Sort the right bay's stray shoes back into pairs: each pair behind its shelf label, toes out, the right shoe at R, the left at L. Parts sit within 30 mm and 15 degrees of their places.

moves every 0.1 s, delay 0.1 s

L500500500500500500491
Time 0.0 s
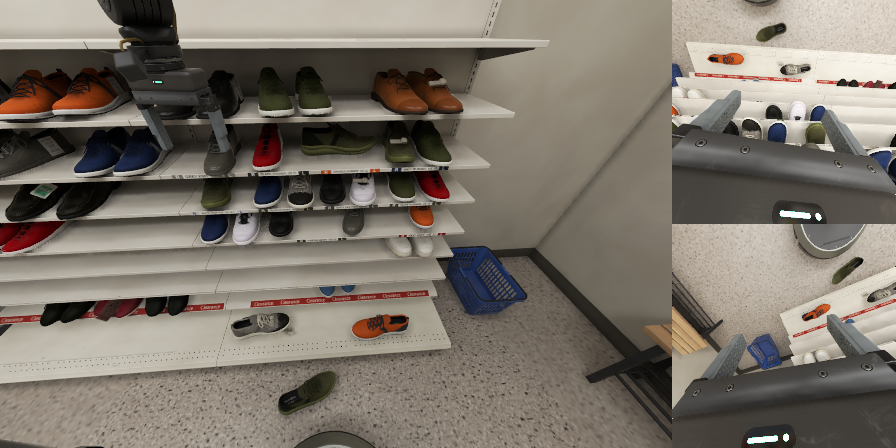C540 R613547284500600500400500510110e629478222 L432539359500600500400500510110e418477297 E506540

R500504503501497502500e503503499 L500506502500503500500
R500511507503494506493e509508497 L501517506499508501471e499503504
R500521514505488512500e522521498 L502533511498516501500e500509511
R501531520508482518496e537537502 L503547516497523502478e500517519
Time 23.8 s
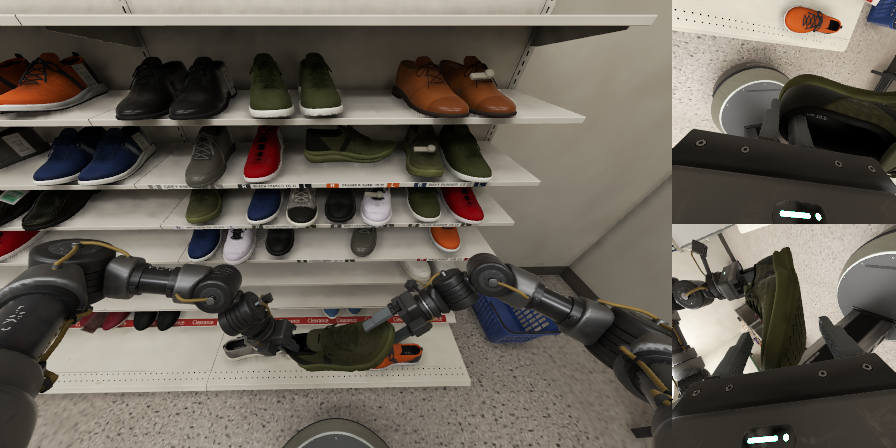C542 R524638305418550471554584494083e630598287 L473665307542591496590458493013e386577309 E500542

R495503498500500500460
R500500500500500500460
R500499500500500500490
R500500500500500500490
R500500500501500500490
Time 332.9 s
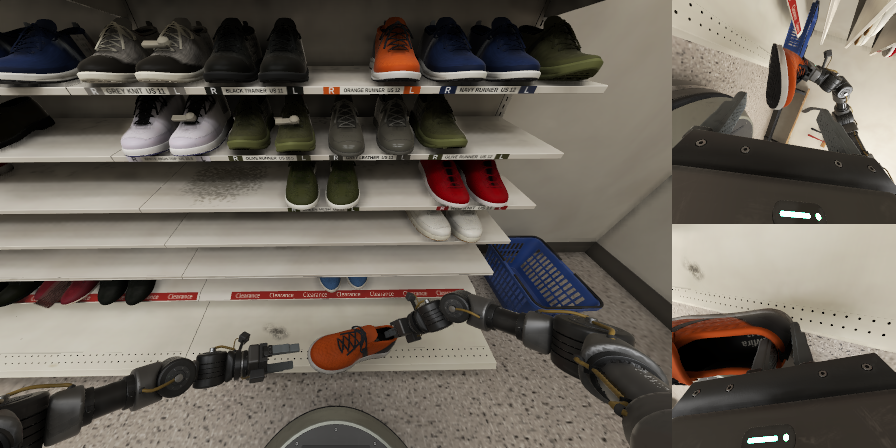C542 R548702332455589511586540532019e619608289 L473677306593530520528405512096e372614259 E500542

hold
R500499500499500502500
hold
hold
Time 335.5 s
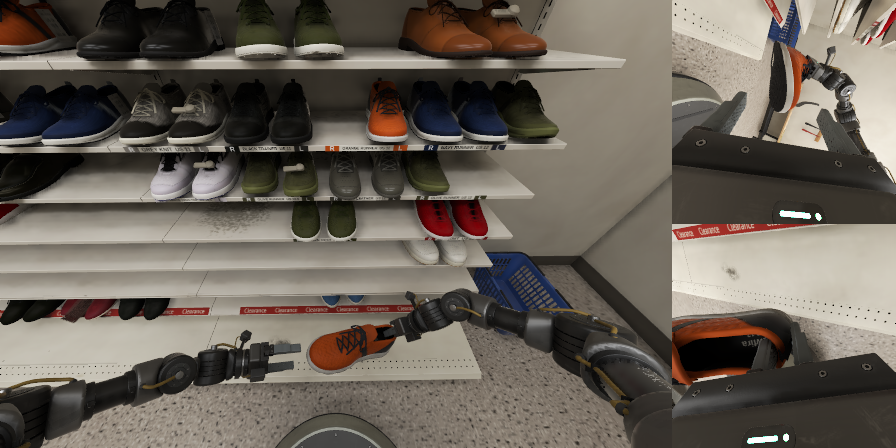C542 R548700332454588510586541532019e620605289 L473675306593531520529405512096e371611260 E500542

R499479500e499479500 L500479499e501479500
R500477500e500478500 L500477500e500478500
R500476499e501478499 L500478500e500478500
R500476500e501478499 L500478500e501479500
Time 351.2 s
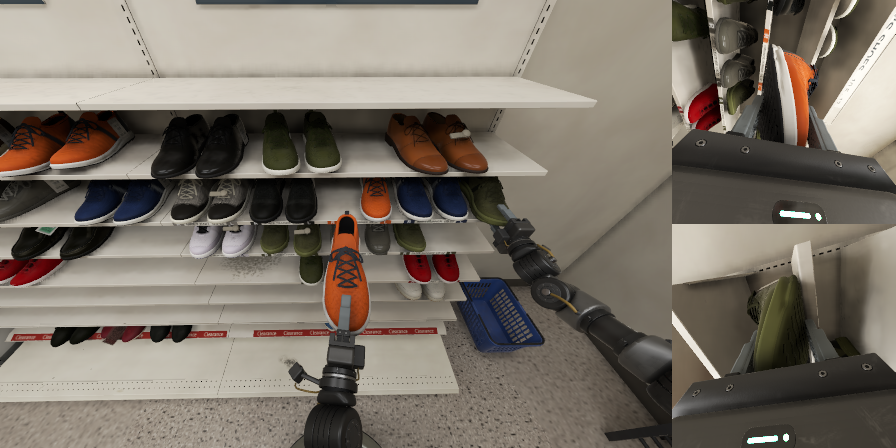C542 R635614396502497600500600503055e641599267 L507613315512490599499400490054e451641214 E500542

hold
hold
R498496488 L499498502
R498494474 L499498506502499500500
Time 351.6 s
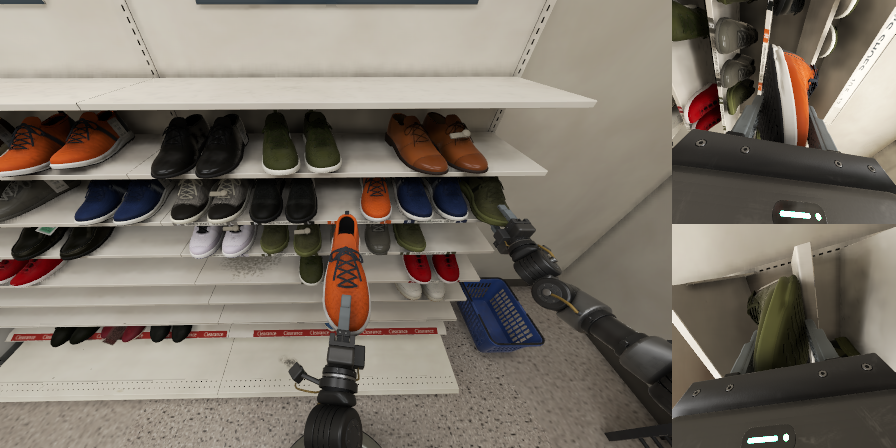C542 R635614394502497600500600503055e642598265 L507613315512490599499400490054e451641214 E500542

R498494457 L499498509
R499495446 L499498511502498500500
R499497439 L499497512502498500500
R498498438 L499497512502498500500
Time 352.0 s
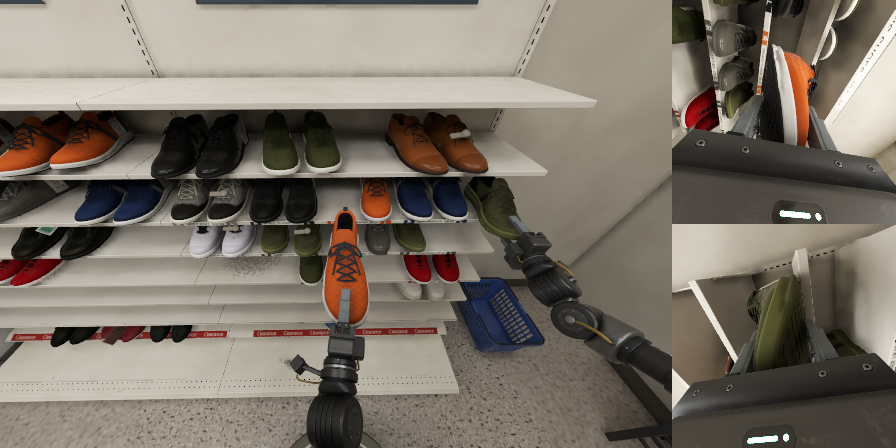C542 R634613377502497600500600503055e649594254 L507613319510489599499401489054e453642217 E500542

R497498438e517470468 L499498509
R498497438e515467473 L499499506
R498496438e513466477 L499499503
R498496438e509471482
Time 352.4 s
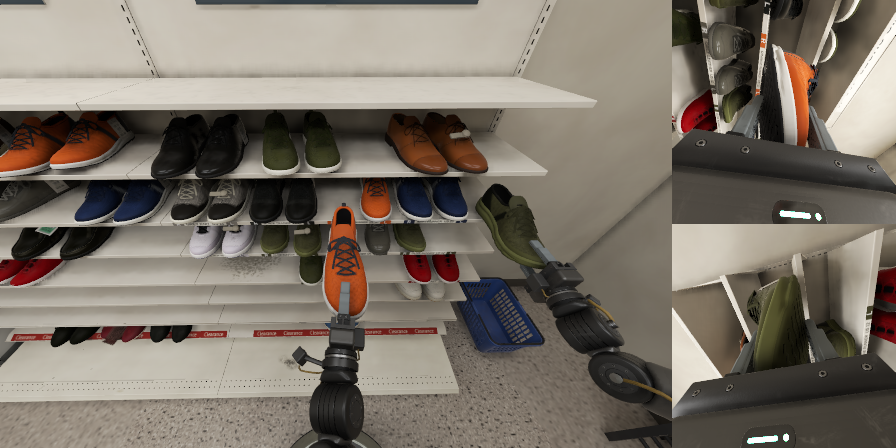C542 R634613348502497600500600503055e658577237 L507613323509489599500401489054e454642220 E500542

R498496444e507474488
R498498452
R494505467
R489514481
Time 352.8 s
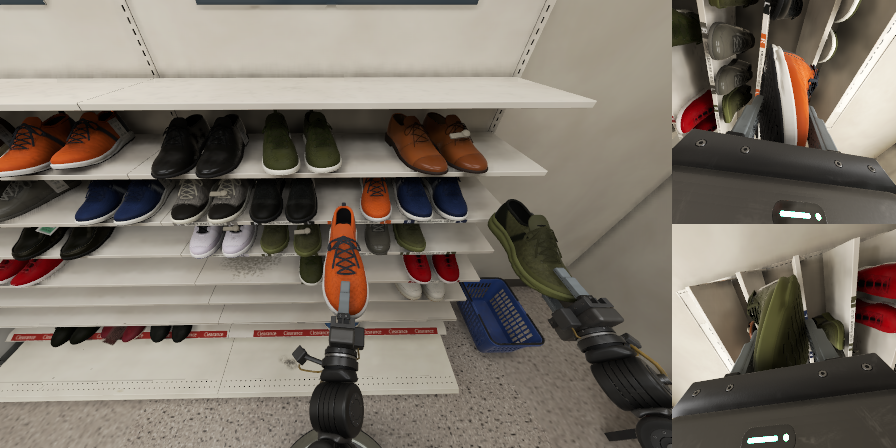C542 R633612330502497600500600503055e660569234 L507612323509489599500401489054e455642220 E500542

R481528491
R474540496502499500500
R468549498
R466550499502498499500
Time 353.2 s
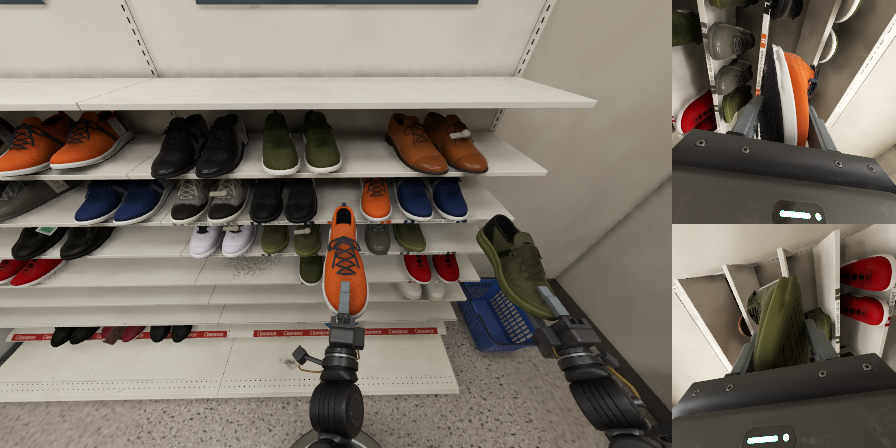C542 R625626327501496600500600504055e656582229 L507613323509489599500401489054e454642220 E500542

R466550499
R468547499501499500500
R475537499501499500500
R484524499
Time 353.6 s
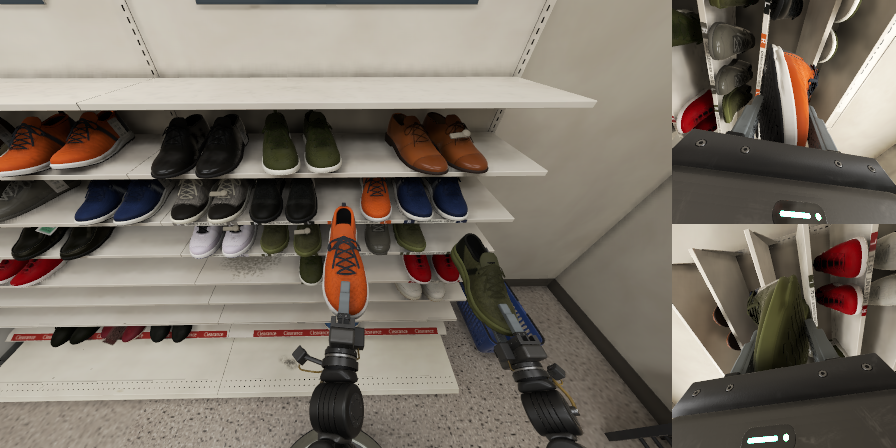C542 R610648326499495600500600505055e641608226 L507613323509489599499401489054e455642220 E500542

R492511499
Re497504503
hold
R500498500
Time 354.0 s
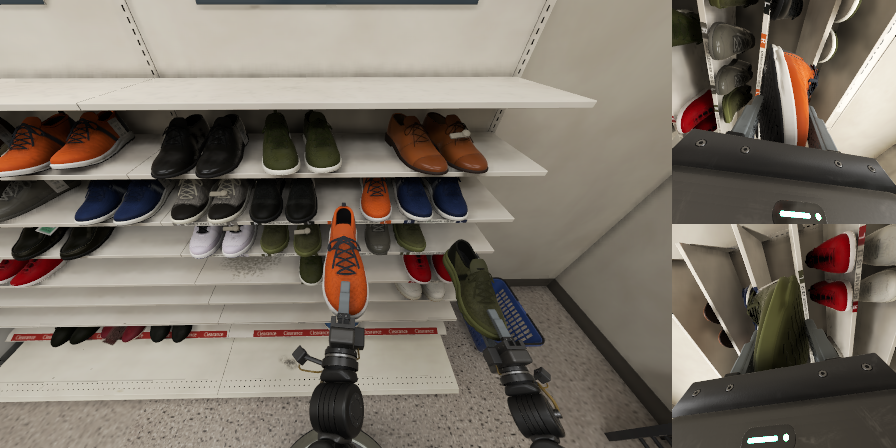C542 R608651326498495600500600505055e639610226 L507613323509489599499401489054e455642220 E500542

R500499500502500500500
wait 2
R499498499
hold
L499498499
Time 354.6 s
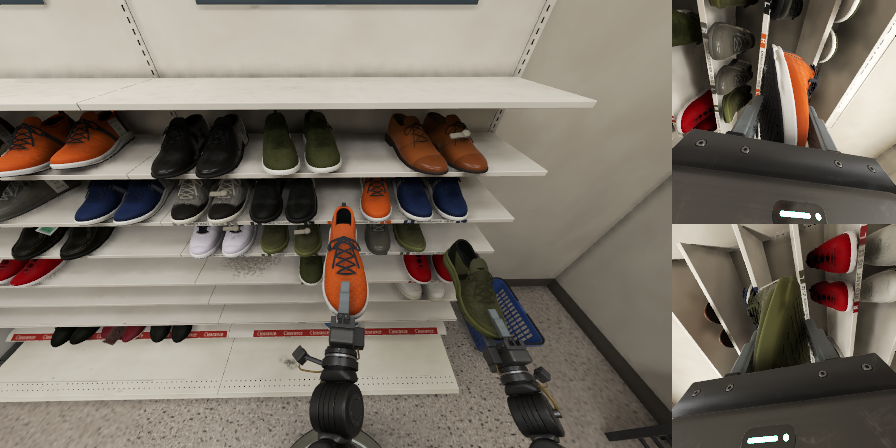C542 R608651326498495600500600505055e639611226 L507613323509489599500401489054e455642220 E500542

hold
hold
R500499500502500500500
hold
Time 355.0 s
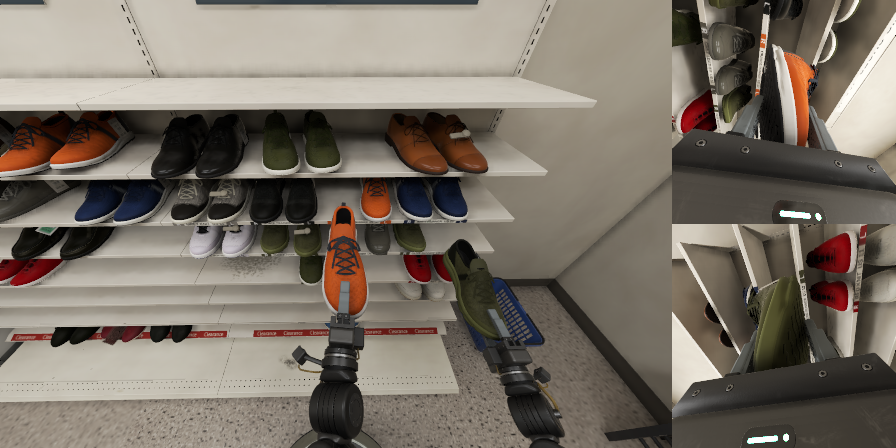C542 R608651326498495600500600505055e639611226 L507612323509489599499401489054e454642220 E500542

hold
R499496509500500500500 L499497509502499499500
R499495520 L499495521e502503527
R499496531 L499495533e500503543
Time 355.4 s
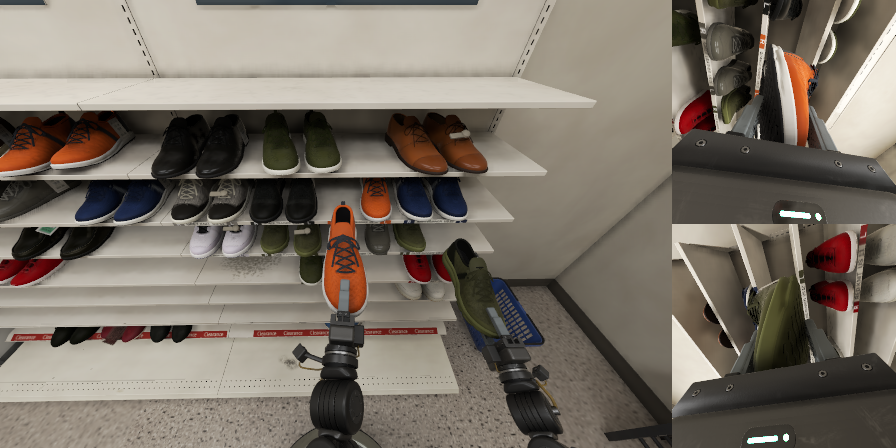C541 R608650330498496600500600504055e639611229 L507612327508488599499401488054e455642225 E500542

R499500536 L499497541e499502545
R499502540501500500500 L498500543e501499540
R499503542 L499502542e500498539
R498504546 L499505545e494495548
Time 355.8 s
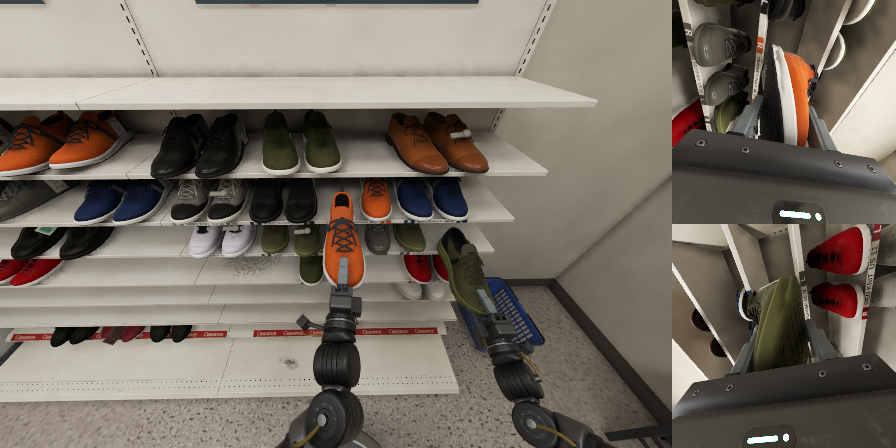C542 R608651344498496600500600504055e637614235 L507612342508488599499401488054e455643237 E500542

R499505549 L498506549e493493550
R499504553 L497505555e497491548
R498502554 L498503556e500489545
R498499554 L498500556e501485547
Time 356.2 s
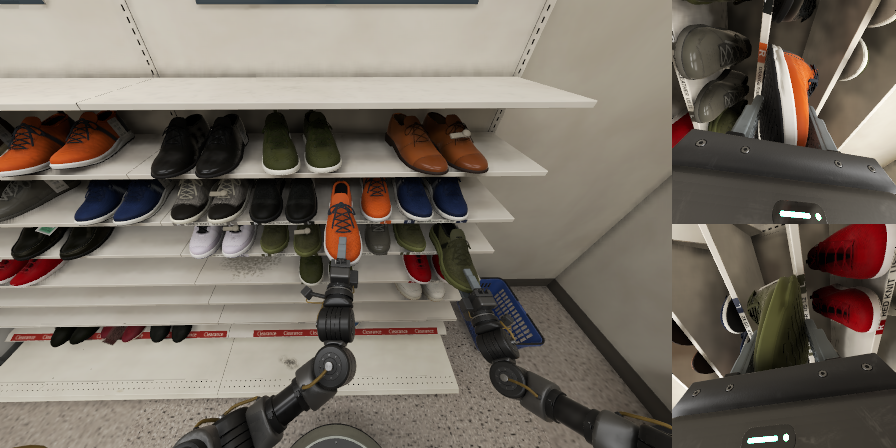C542 R607654367498496600500600504055e629620252 L506614366508488599499401488054e454639261 E500542

R499498552 L499499554e499481547
R499498546 L499499549e501481541
R498499540 L498499543e504483533
R498499530 L498500532e505487523
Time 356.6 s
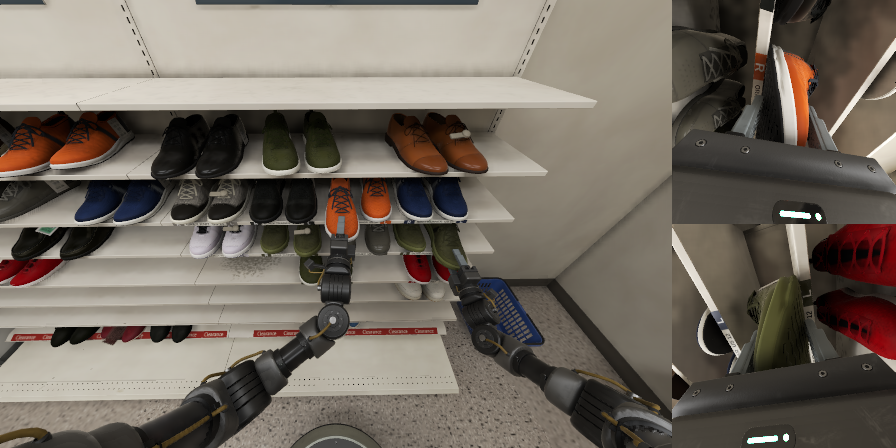C542 R607654385498496600500600504055e622621264 L506615385508488599499401488054e454633275 E500542

R499499521500500500540 L499499522500500500540e505490516
R500499510500501500540 L500499510500500500540e503495508
R500499503500501500540 L501500503500500500540
R500501500501500500540 L500501500500500500538
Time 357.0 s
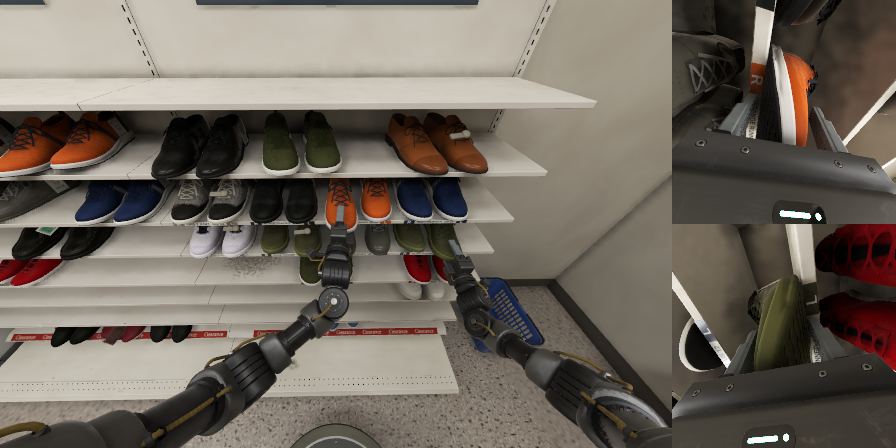C542 R607654394498496600500600504080e616622272 L506615393508488599499401489087e455629282 E500542

R501500500501500500529
hold
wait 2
R499500501 L500500501
R499500510499500500500 L500500510498500500500
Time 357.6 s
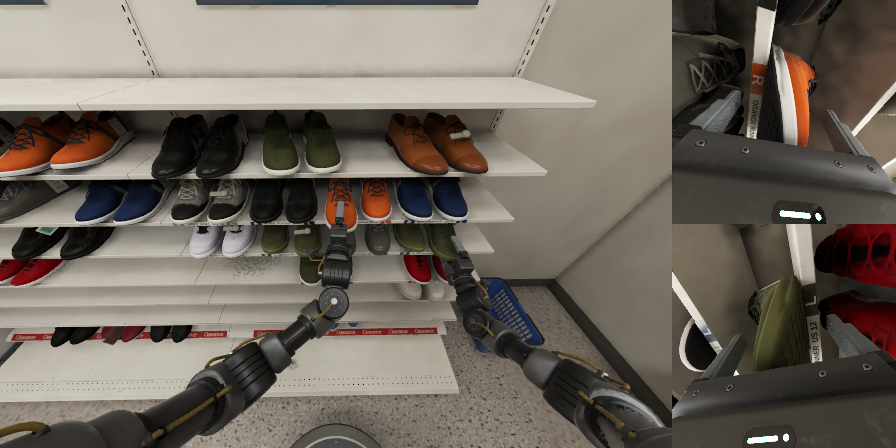C542 R607654394498495600500600505109e615622273 L506615393508488599499401489110e456629282 E500542

R499500520498500500500 L499499521496500500500
R499499529498500500500 L499499530495500501500
R499501533497500500500 L499500533494500501500
R499500531 L500499531494500500500
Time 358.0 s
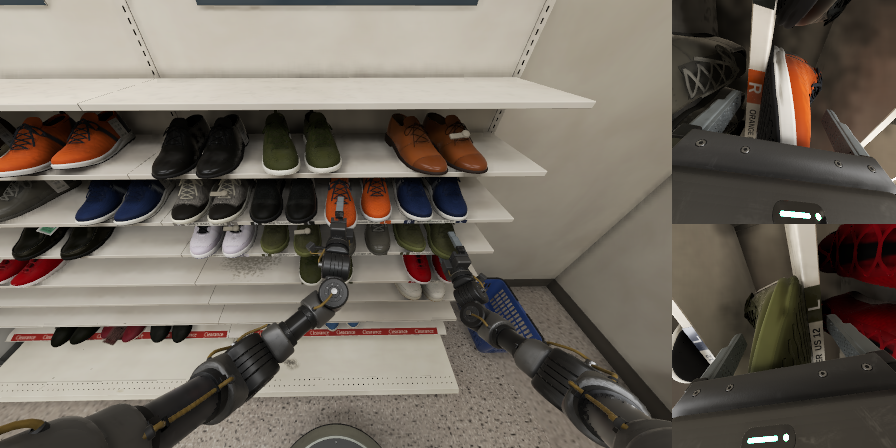C541 R607654401498497600500600503109e612621279 L505615401507493599499400493110e457626287 E500542

R500500522498500500500 L499499523495500500500
R500500500 L498500502
R501499478 L498499479498500500500
R502499454 L497500457499500500500
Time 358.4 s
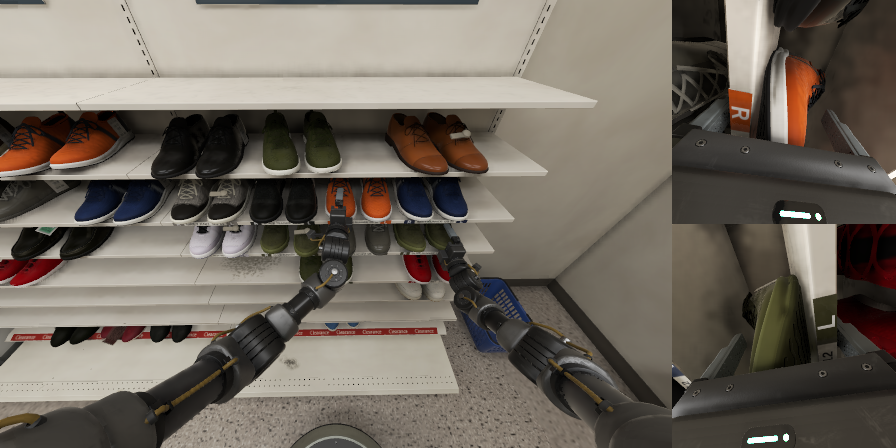C542 R606654408498500600500600500109e607619285 L505615409507499600499400499110e459621292 E500542

R501499440 L496498444
R501500436 L495500440
R500498442501500501500 L493499444
R500491453500500508500e527493463 L490502457500499498500
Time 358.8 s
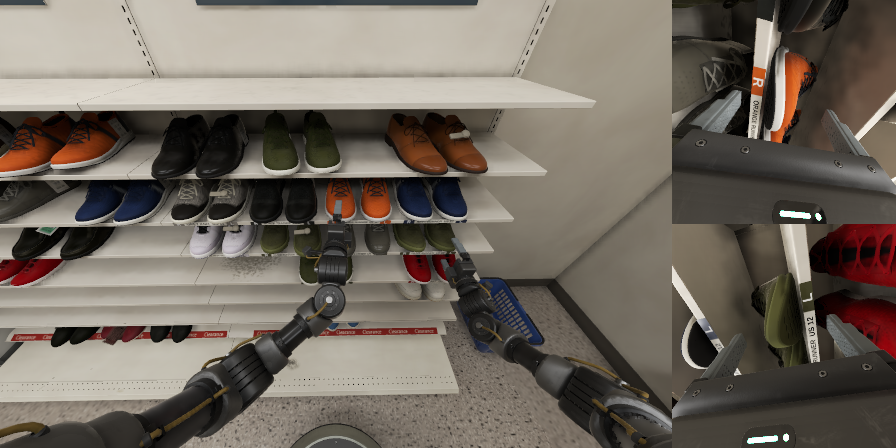C541 R607654384498500600500600500109e624620262 L503614386508500600500400500110e452633276 E500542

R500484462500500517500e525489469 L484504471500499496500
R501475464500500527500 L470507479501499492500
R501469461500500534500 L455510481500498488500
R500464459501500536500 L444512479500498484500
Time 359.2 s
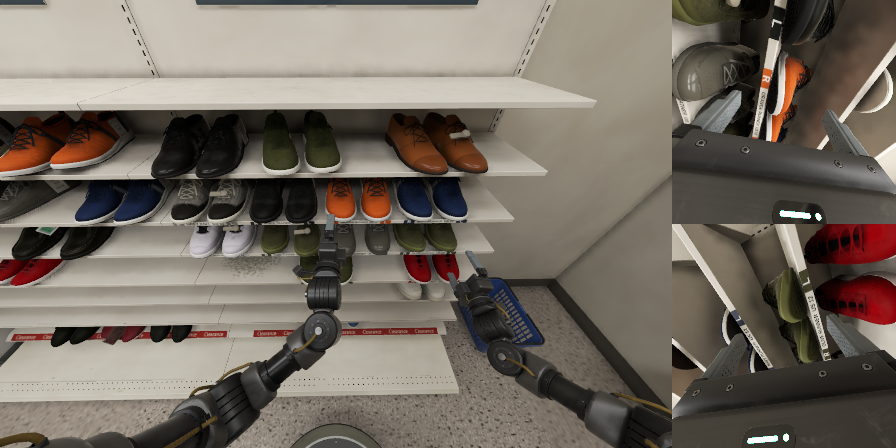C542 R607647367499501600472596499109e635615248 L494617374507500600492400500110e442639266 E500542

R500466461501500535500 L441512478500498483500e451508472
R500473469500500528500 L441514478500498483500e448505471
R500482480500499519500 L441514479500497483500e449501470
R500491490501500510500 L441515479500497483500e450498468
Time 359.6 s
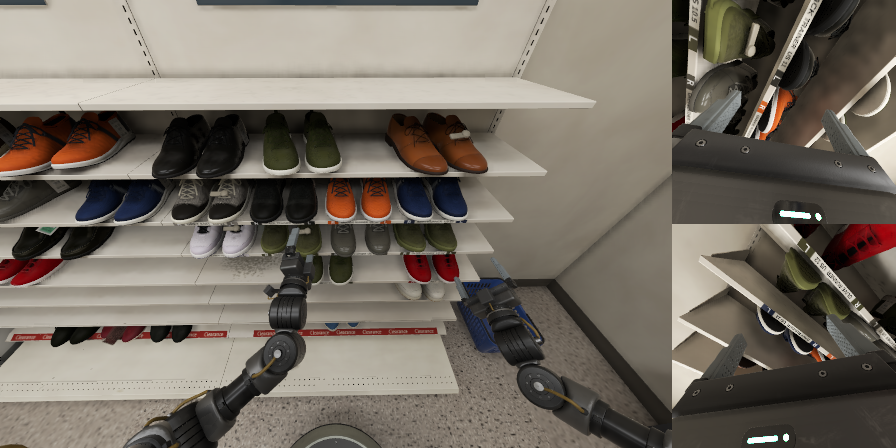C541 R608635354499501600436577499109e641609239 L474621366504499600471404500110e427641257 E500542

R500496497501500504500 L442514480500498484500
R500500500 L441514479499498484500
L441513478499498483500
L443513479500498483500
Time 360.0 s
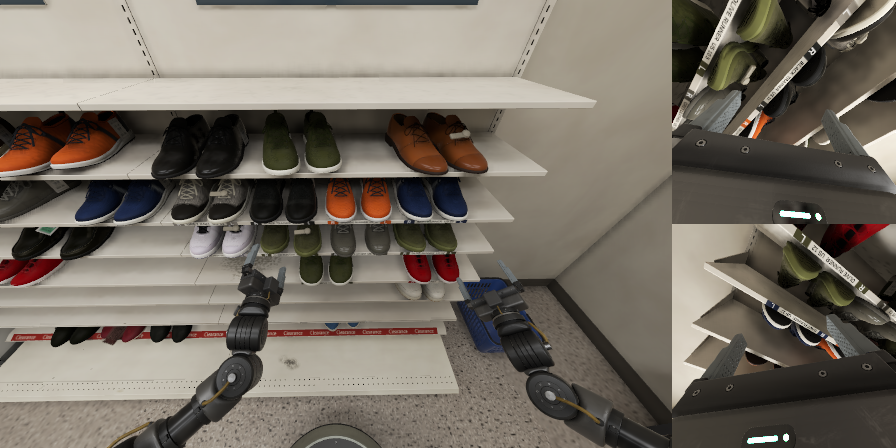C542 R607633351498500600429570499109e643607237 L449627357501499600449414500110e406639244 E500542

L446513480500498484500
L458510485500498488500
L472507490500498492500
L486504495500499496500
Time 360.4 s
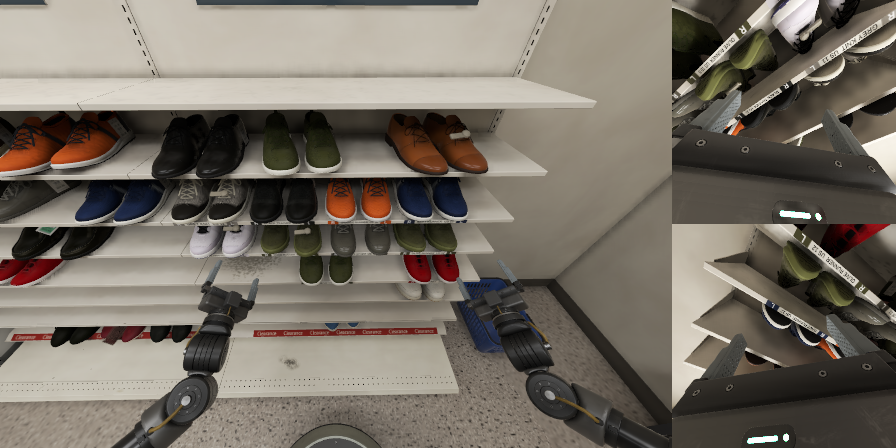C542 R608633352498500600429570499109e643607237 L427632348498500600431428498110e388631231 E500542

L495501498
hold
hold
hold
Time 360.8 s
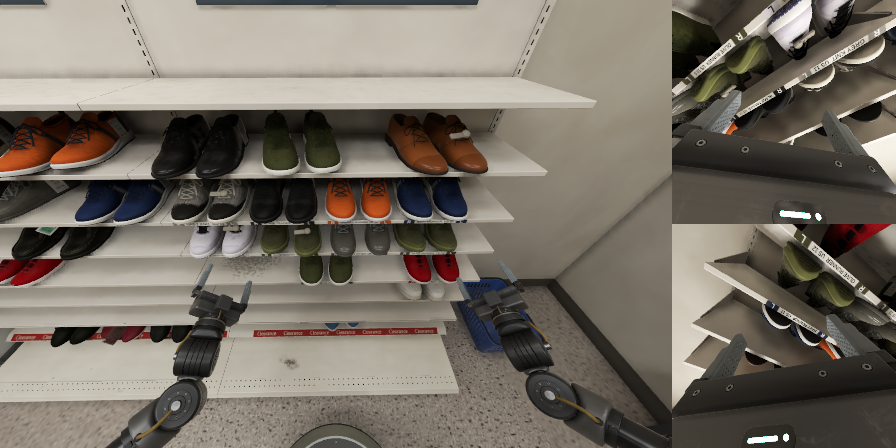C542 R608633352498500600429570499109e643607237 L424633347497500600429429498110e386630230 E500542

hold
hold
R501501500 L500500501
hold
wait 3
